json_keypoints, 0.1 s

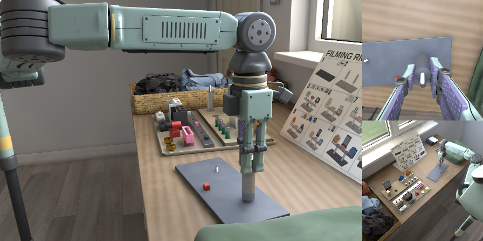R 701 -345 100, -1 0 -100, 7 -100 0, 24. Base. Camera 464 -927 376, 17 94 -29, 98 -20 -5
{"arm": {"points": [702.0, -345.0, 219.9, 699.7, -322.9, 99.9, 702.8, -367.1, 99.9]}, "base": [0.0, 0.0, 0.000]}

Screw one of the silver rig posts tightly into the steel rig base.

{"arm": {"points": [704.1, -346.2, 217.9, 709.9, -330.0, 97.9, 697.0, -361.8, 97.9]}, "base": [-0.2, 0.1, 0.000]}
